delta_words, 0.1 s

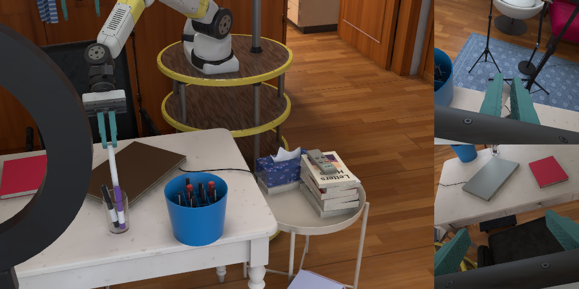R -535 530 1981, 20 62 -76, -97 3 -22, 110. L -295 645 1163, 18 56 -81, -98 0 -22, 13. Camera 1651, -1 49 87, 100 3 0

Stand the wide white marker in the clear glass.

R right 0 tipaway 0 L right 1 down 44 near 1 tipnear 1 close 13
